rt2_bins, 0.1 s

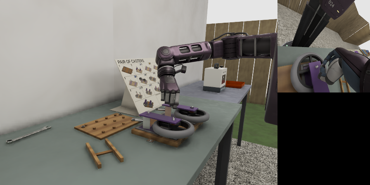R 427 -60 112, 0 0 -100, -81 58 0, 3, tips 14 27 91, 16 48 91, 5 38 54, -8 35 48, -18 34 44. Base. Camera 18 457 307, 73 -65 -21, -66 -75 1

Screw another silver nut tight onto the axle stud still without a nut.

0 127 128 128 129 127 129 255 128 128 128 128 128 128 128 128 128 128 128 128 128 128 128 128 128 128
